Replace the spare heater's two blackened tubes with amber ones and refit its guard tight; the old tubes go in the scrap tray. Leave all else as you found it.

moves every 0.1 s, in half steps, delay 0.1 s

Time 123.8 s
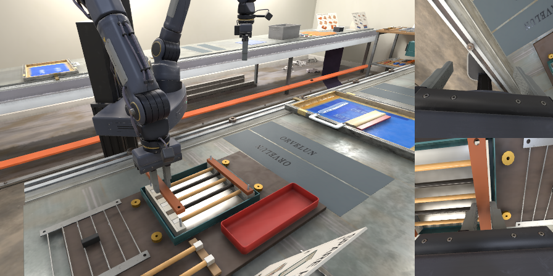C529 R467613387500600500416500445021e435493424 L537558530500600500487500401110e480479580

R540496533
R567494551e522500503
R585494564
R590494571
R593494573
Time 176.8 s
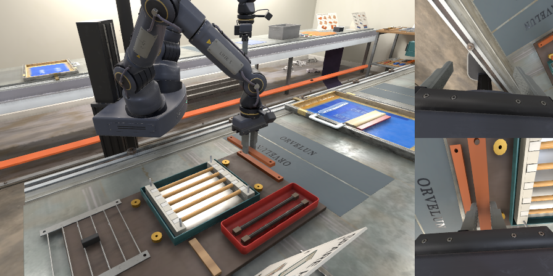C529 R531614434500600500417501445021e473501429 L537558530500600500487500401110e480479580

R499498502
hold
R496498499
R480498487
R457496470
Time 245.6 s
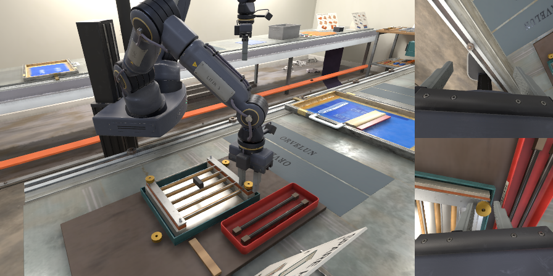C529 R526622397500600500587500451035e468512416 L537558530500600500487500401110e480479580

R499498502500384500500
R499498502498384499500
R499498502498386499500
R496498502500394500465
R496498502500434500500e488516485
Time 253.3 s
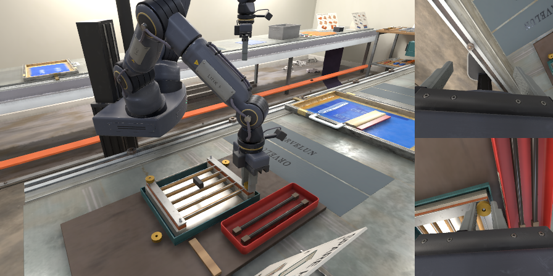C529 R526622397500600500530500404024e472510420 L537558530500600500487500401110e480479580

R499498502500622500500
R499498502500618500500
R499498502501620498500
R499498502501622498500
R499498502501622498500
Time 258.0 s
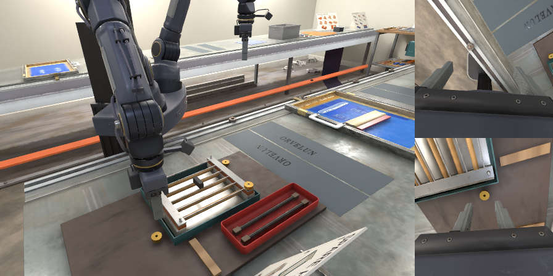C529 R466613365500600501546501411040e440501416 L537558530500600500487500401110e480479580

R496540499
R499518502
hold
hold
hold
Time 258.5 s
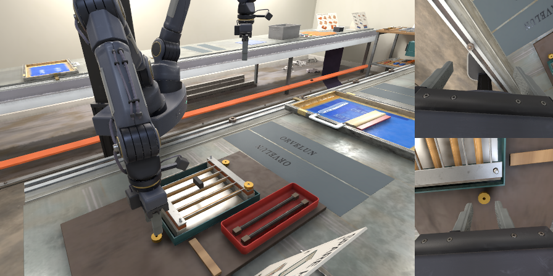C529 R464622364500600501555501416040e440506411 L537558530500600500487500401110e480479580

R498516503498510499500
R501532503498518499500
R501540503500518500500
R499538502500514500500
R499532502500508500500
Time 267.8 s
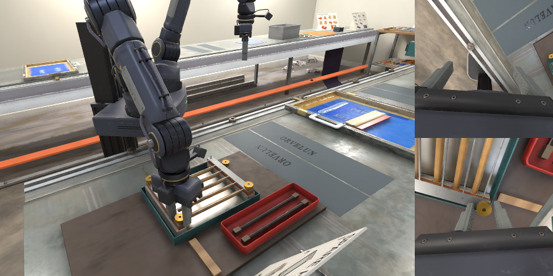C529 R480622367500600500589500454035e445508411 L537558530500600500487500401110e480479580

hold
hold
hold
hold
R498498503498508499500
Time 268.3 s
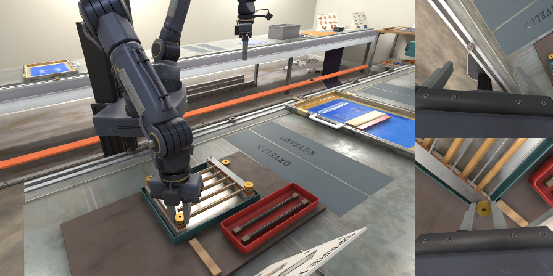C529 R480622367500600500598500482024e443508410 L537558530500600500487500401110e480479580

R498498503500550500500
R498498503500594500500
R498498503500616500500
R498498503500618500500
R499498502500620500500
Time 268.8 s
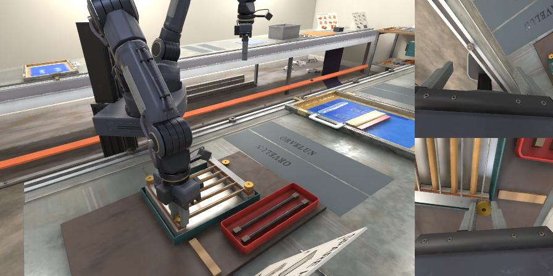C529 R480622367500600500556500417024e449507413 L537558530500600500487500401110e480479580

R499498502500622500500
R499498502500620500500
R499498502498622499500
R499498502498618499500
R499498502500618500500
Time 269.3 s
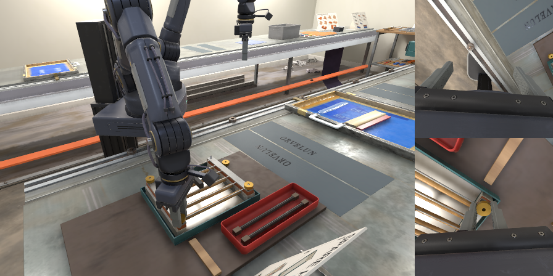C529 R480622367500600500458500409024e455506415 L537558530500600500487500401110e480479580

R499498502500618500500
R499498502500618500500
R499498502500620500500
R497498501498620499500
R497498501498618499500
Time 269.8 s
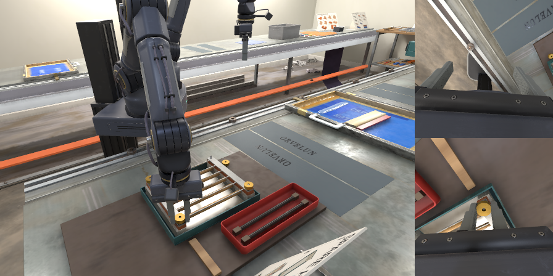C529 R480622367500600500400500497024e464506418 L537558530500600500487500401110e480479580

R497498501498620499500
R497498501498620499500
R497498501498620499500
R497498501498620499500
R497498501498620499500
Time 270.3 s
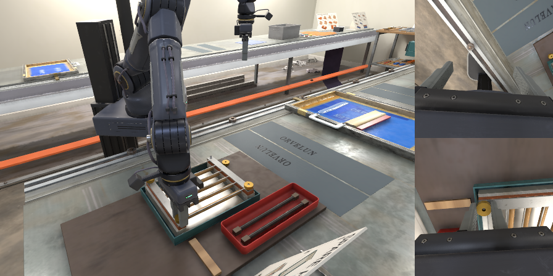C529 R480622367500600500464500593024e474508423 L537558530500600500487500401110e480479580

R497498501500620500500
R497498501500612500511
R496498502500572500500
hold
hold
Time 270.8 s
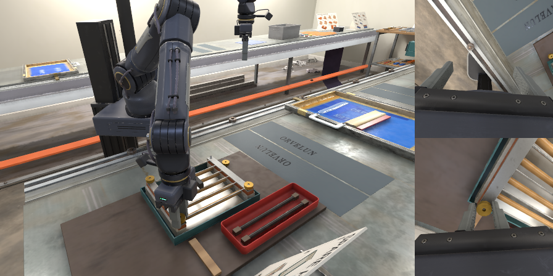C529 R480622367500600500538500592035e481511426 L537558530500600500487500401110e480479580

R499498502500500500500
R501498503
hold
hold
hold
R499498502500452500500
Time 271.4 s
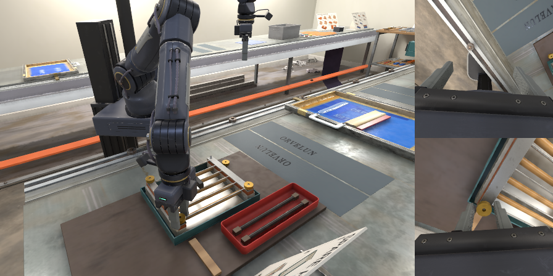C529 R480622367500600500538500592035e481511426 L537558530500600500487500401110e480479580

R499498502500404500500
R497496501498388499500
R496498502498384499500
R498498503500384500500
R499498502499386502500
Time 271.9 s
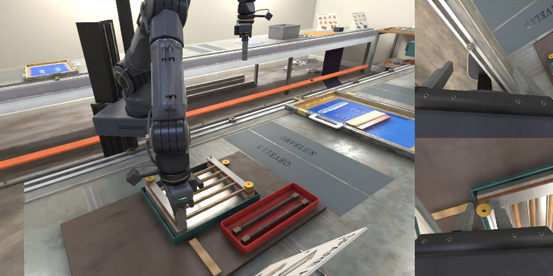C529 R479622367500600500453500588035e474508423 L537558530500600500487500401110e480479580

R499498502499388502500
R498498503500384500500
R499496502500386500500
R499498502500386500500
R499498502500386500500
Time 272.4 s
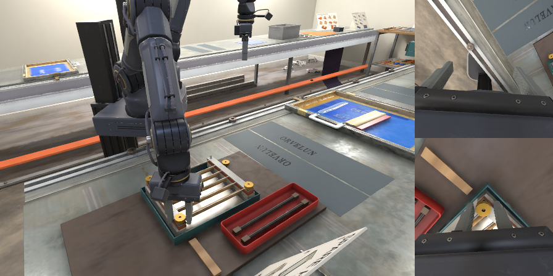C529 R480622367500600499400500491035e464506419 L537558530500600500487500401110e480479580

R498498503500386500500
R498498503500386500500
R499498502499386502500
R499496502499386502500
R499496502500384500500
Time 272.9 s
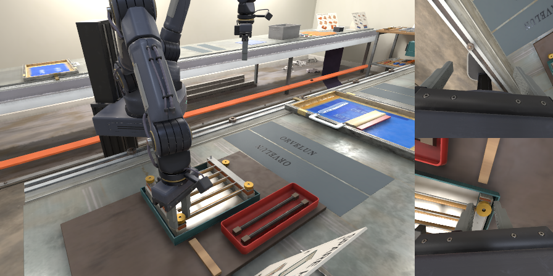C529 R480622367500600499451499413035e457505416 L537558530500600500487500401110e480479580

R496498502500388500500
R497498501500384500500
R499498502500386500500
R499498502500386500500
R498498503500386500500
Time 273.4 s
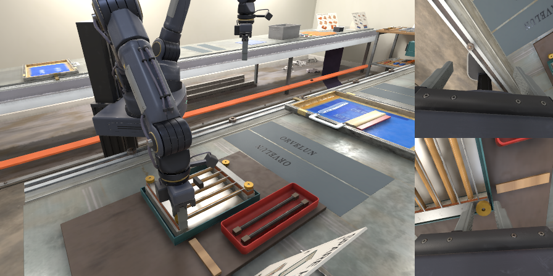C529 R480622367500600500553500415035e449506413 L537558530500600500487500401110e480479580

R498498503500396500465
R499498502500436500500
R499498502498478499500
R499498502498496499500
hold
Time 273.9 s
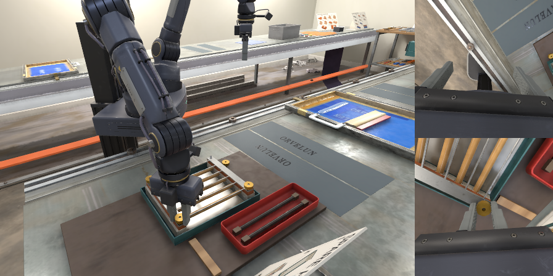C529 R480622367500600500592500462024e445508411 L537558530500600500487500401110e480479580

hold
R498498503500508500500
R498498503500550500500
R498498503500596500500
R498498503500618500500
R498498503500620500500
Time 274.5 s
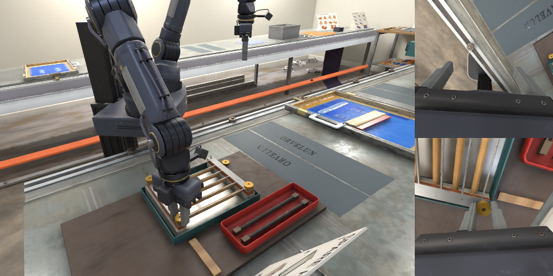C529 R480622367500600500573500432024e447507412 L537558530500600500487500401110e480479580

R499498502500618500500
R499498502500618500500
R499498502500618500500
R499498502500622500500
R499498502498618499500
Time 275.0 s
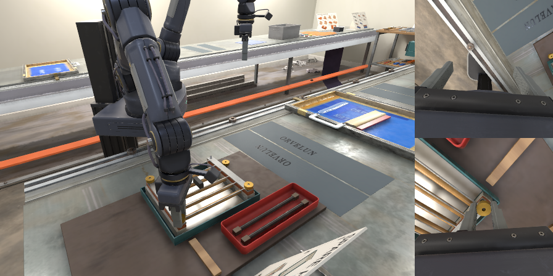C529 R480622367500600500470500405024e455506415 L537558530500600500487500401110e480479580

R499498502498620499500
R499498502498620499500
R499498502498622499500
R497498501498620499500
R497498501498618499500
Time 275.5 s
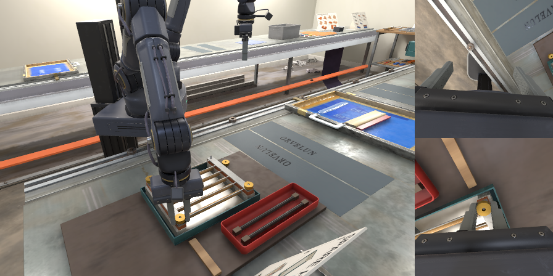C529 R480622367500600500401500485024e464506419 L537558530500600500487500401110e480479580

R497498501498618499500
R497498501498618499500
R497498501498620499500
R497498501498620499500
R497498501498618499500
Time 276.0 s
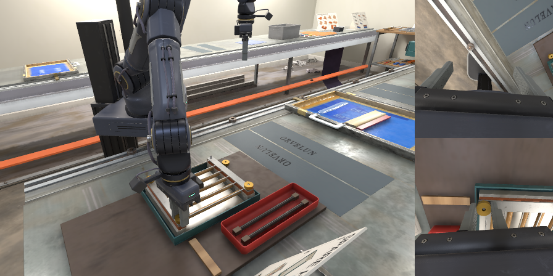C529 R480622367500600500453500588024e474508423 L537558530500600500487500401110e480479580

R497498501498620499500
R496498502498620499500
R496498502500610500511
R496498502500568500500
R496498502499526502500
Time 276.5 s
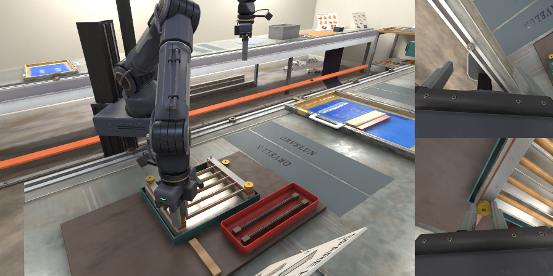C529 R480622367500600500547500588024e482511426 L537558530500600500487500401110e480479580

hold
hold
hold
hold
hold
R499498502500452500500
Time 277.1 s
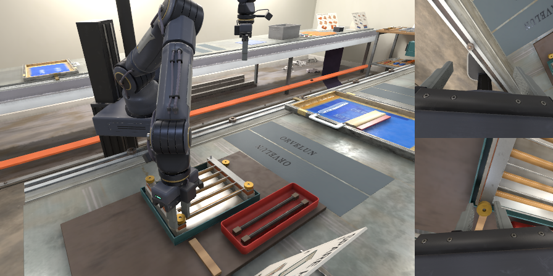C529 R480622367499600500557500582035e483512426 L537558530500600500487500401110e480479580

R499498502500404500500
R497498501500386500500
R498498503500386500500
R498498503500386500500
R499496502500386500500
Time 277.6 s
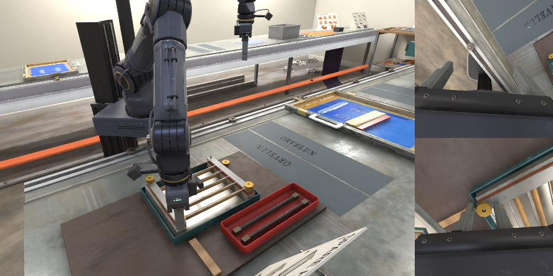C529 R480622367500600500473500596035e476509424 L537558530500600500487500401110e480479580

R499498502500386500500
R499498502500384500500
R498498503500386500500
R499496502500386500500
R498498503500386500500
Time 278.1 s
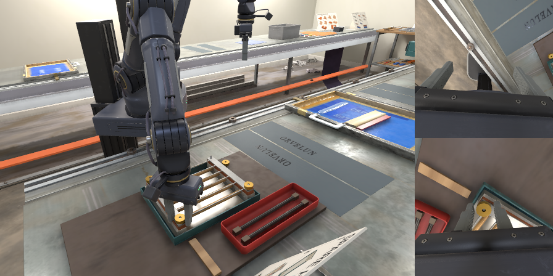C529 R480622367500600500401500511035e465506419 L537558530500600500487500401110e480479580

R499498502500388500500
R499498502500384500500
R499498502499384502500
R498498503499388502500
R498498503500388500500
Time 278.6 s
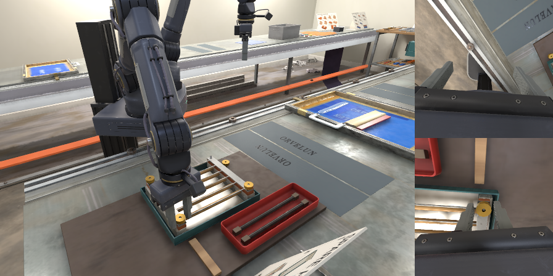C529 R480622367500600499434499425035e459506416 L537558530500600500487500401110e480479580

R497496501500386500500
R497498501500386500500
R499498502500386500500
R498498503500386500500
R498498503500386500500
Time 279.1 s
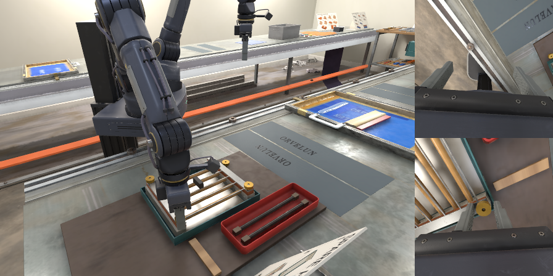C529 R480622367500600500534500406035e451506413 L537558530500600500487500401110e480479580

R499498502499392502465
R499498502500434500500
R501498503500478500500
hold
R498498503500508500500
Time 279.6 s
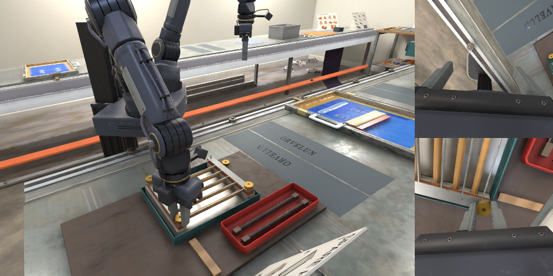C529 R480622367500600500582500443024e446507411 L537558530500600500487500401110e480479580

R498498503500550500500
R498498503500594500500
R499498502498614499500
R499498502498620499500
R499498502498620499500
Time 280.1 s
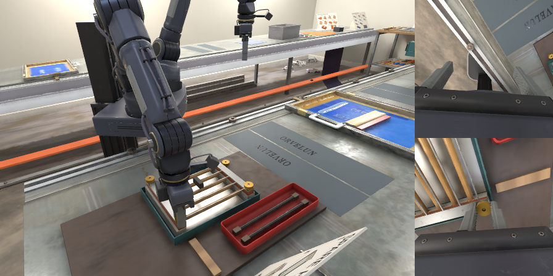C529 R480622367500600500527500404024e450506413 L537558530500600500487500401110e480479580

R499498502498620499500
R499498502498622499500
R499498502498618499500
R499498502498618499500
R499498502498622499500
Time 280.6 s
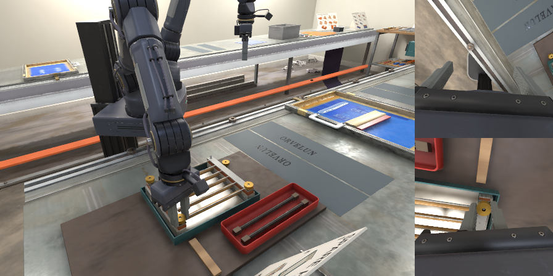C529 R480622367500600500425500434024e458506416 L537558530500600500487500401110e480479580

R499498502498618499500
R497498501498620499500
R497498501498622499500
R497498501498618499500
R497498501498620499500
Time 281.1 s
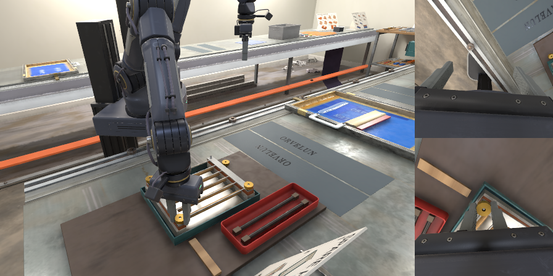C529 R480622367500600500412500548024e469507420 L537558530500600500487500401110e480479580

R497498501498622499500
R497498501498620499500
R497498501498620499500
R497498501500618500500
R497498501500618500500
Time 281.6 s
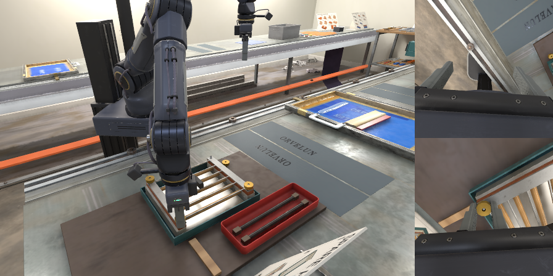C529 R480622367500600500496500600024e476509424 L537558530500600500487500401110e480479580

R496498502500618500500
R496498502500614500500
R496498502500572500500
hold
R499498502499510502500
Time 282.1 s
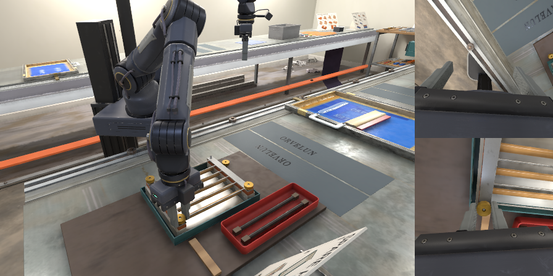C529 R480622367500600500571500570025e484513427 L537558530500600500487500401110e480479580

hold
hold
R499498502498502499517
hold
hold
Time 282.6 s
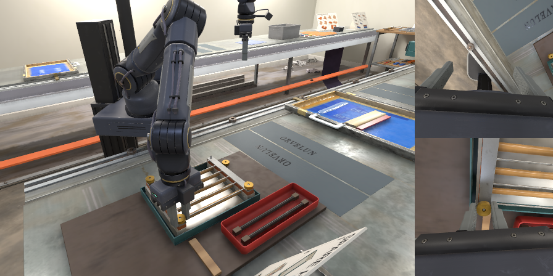C529 R480622367500600499573500569033e484513427 L537558530500600500487500401110e480479580

R499498502500502500500
hold
R498498503
hold
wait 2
R499474502
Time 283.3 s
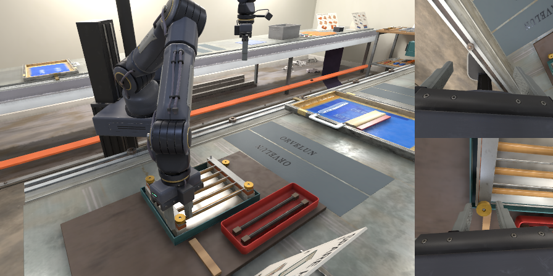C529 R480622367500600500573500568042e484513427 L537558530500600500487500401110e480479580

R499448504500494500500
R506434523500466500500
R515436543500432500500
R521458556500408500500
R523484563500398500500
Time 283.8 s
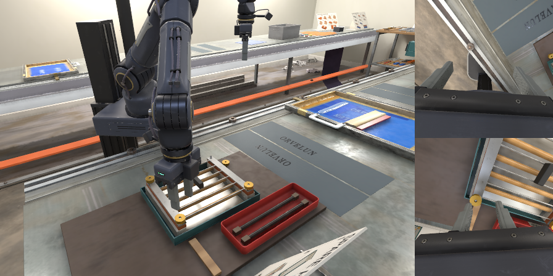C529 R482609373500600499546500589042e480503433 L537558530500600500487500401110e480479580

R524498566502394501500
R525498564502392501500
R526498567500390500500
R524498566500394500500
R526498567500392500500
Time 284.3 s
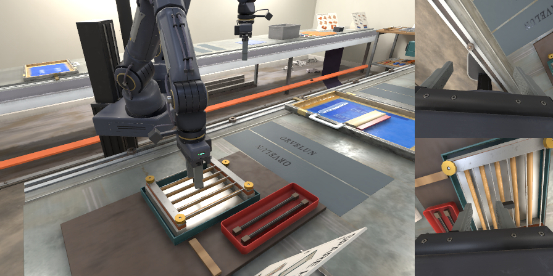C529 R489608390500600500449500586042e472492439 L537558530500600500487500401110e480479580

R525496564500394500500
R525496564500392500500
R522498565500394500497
R526500567500392500500
R526498567500394500500
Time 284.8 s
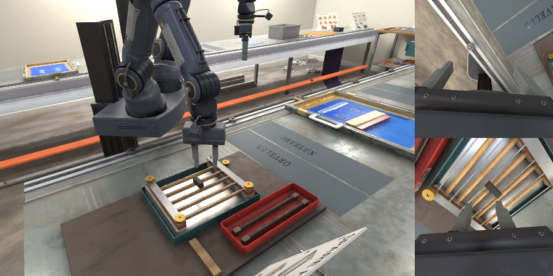C529 R497608409500600500400500492042e464487443 L537558530500600500487500401110e480479580

R525498564500394500500
R523498563500394500500
R522498565500394500500
R524498566500394500500
R526498567500392500500
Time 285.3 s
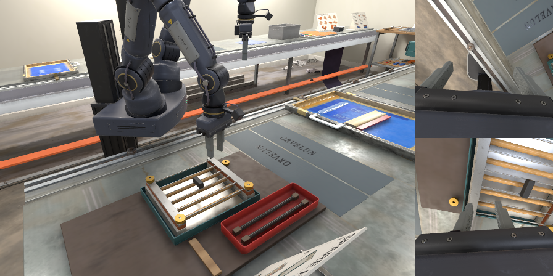C529 R503608424500600500444500417039e462485444 L537558530500600500487500401110e480479580

R526498567500392500500
R524502566500392500500
R525512561500398500500
R519538551500416500500
R511562534500444500500
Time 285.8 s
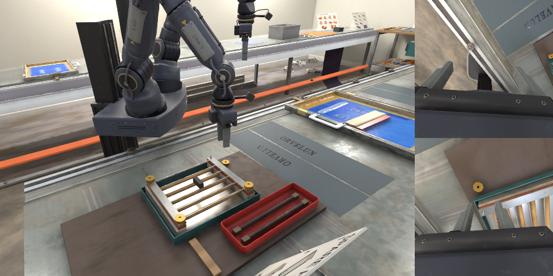C529 R511610441500600500539500408039e465487444 L537558530500600500487500401110e480479580

R504560519500470500500
R500542507
R497520501
hold
hold
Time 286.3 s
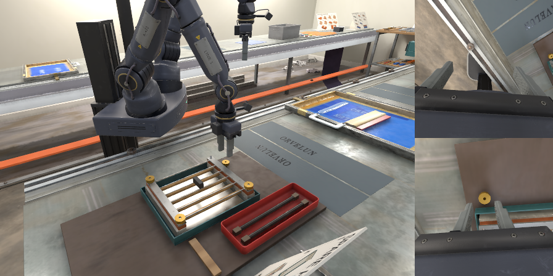C529 R512622444500600500556500417039e476493442 L537558530500600500487500401110e480479580

R499498502
R499502502500498500500
R499516502500492500500
R500532500500484500500
R500540500500482500500
R500540500500486500500
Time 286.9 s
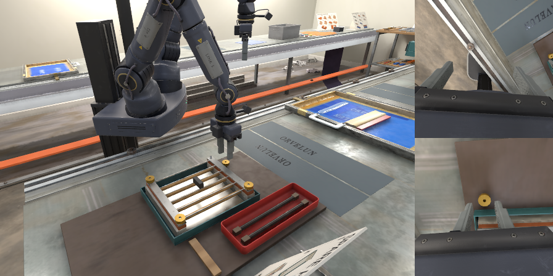C529 R512627444500600500562500422039e481498441 L537558530500600500487500401110e480479580

R499532502
R499526502501498498500
R497514501
hold
hold
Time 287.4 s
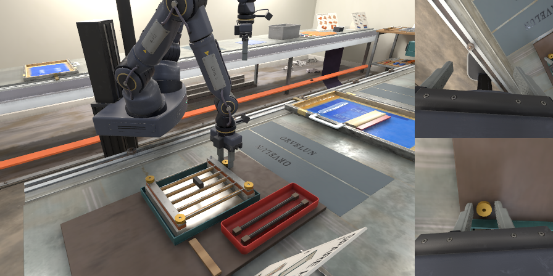C529 R512634444500600501566500425039e485502440 L537558530500600500487500401110e480479580

R499498502500500500461
hold
hold
hold
hold
hold
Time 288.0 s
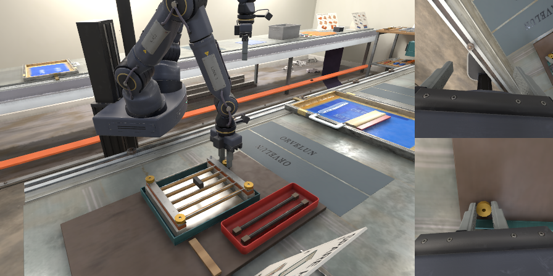C529 R512634444500600501566500425025e485502440 L537558530500600500487500401110e480479580

hold
hold
R497476501
R497452501
R499428502
R499416502500496500500
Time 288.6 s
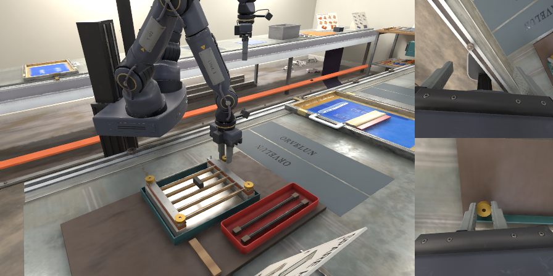C529 R512627444500600501566500425025e481498440 L537558530500600500487500401110e480479580

R494416498499478502500
R484426495499456502500
R478450490500430500500
R473472487500410500500
R471488486500400500500
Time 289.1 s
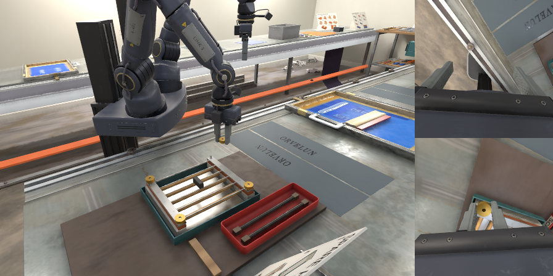C529 R509609442500600500590500457025e463488440 L537558530500600500487500401110e480479580

R473496487500402500500
R473500487500402500500
R470500488500400500500
R472500489501406498500
R476500489501416498500
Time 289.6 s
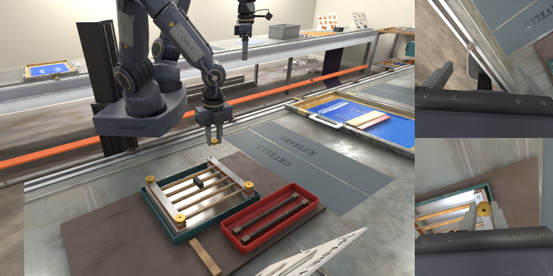C529 R501609439500600500589500545025e455488435 L537558530500600500487500401110e480479580

R484500495500448500500
hold
R499498502498498499500
hold
R497498501500500500500
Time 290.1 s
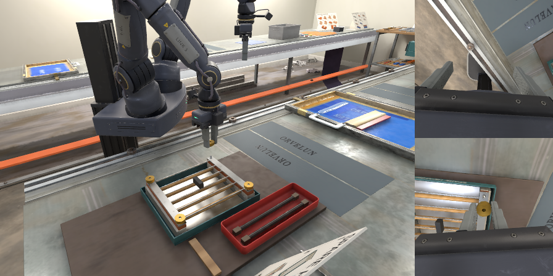C529 R499609437500600500571500571025e452488434 L537558530500600500487500401110e480479580

hold
R499498502
R499500502
R499516502
R499534502
R501540503
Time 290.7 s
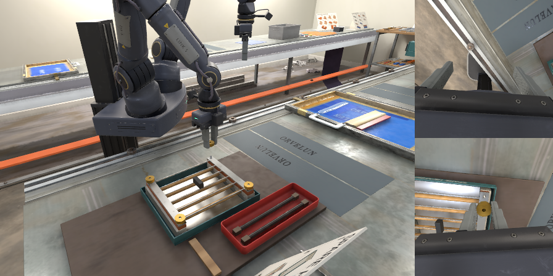C529 R499611437500600500571500571025e453489433 L537558530500600500487500401110e480479580

R499536502
R499526502
R499518502
R499516502
R499514502
